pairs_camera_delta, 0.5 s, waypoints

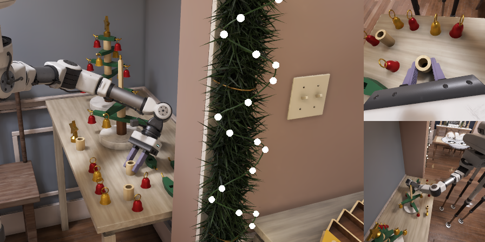R -177 160 1515, -48 85 -19, -75 -29 59, 33. Base. Camera 800, 4 -91 -41

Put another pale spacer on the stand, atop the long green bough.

position x=+6 y=-32 z=-12 rotation rx=+0.0 ry=-1.4 rz=-0.6 grip=-33 | base forward=+0 left=+0 turn_left=+0.0
